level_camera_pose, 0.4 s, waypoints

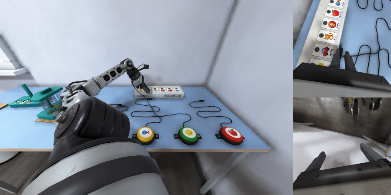R 409 129 -242, 0 100 0, -44 0 90, 110. L 7 316 571, 57 82 7, 1 8 -100, 17. Base. Head 64 33. Camera 392, 0 54 84, 100 0 0
R602532190500600500456500590110 L502579393557582507501508400017 B500500500 E500500

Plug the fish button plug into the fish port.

R602532189 L504586391557581515502517402017 E495499
